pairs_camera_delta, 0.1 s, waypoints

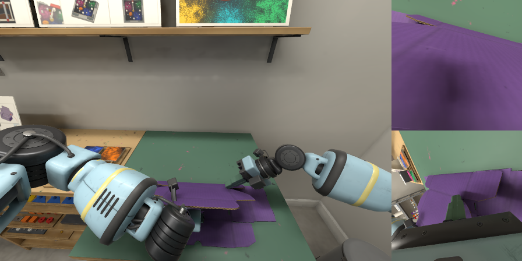R 117 189 471, -72 56 42, 70 61 38, 0. L -40 265 446, 3 36 93, 100 3 -4, 100. Base. Head 2 34. Camera 486, 0 -83 -55

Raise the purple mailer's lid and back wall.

R: position x=+0 y=+5 z=+0 rotation rx=-0.7 ry=-0.1 rz=-0.4 grip=+1 | L: position x=+0 y=+9 z=+7 rotation rx=-1.1 ry=+0.0 rz=-0.7 | base forward=+0 left=+0 turn_left=+0.0 | head pan=-0.8 tilt=+0.0
